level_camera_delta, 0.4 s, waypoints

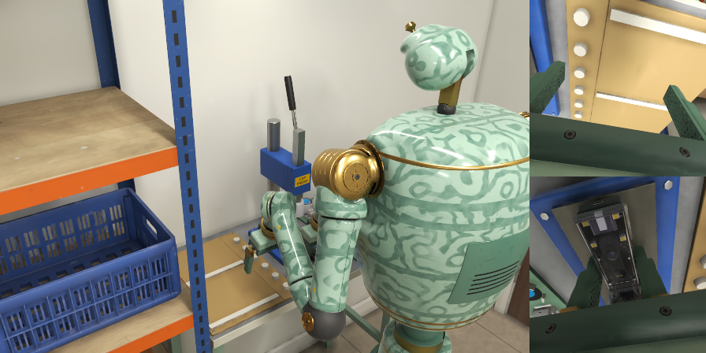R 142 897 1198, -15 97 21, -82 0 -57, 35. L 1 823 1069, -15 96 24, -83 1 -56, 110. Base. Camera 930, 0 47 88, 100 0 0

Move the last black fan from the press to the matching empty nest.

R556481531500500500494 L500500500500500500501 B500500500
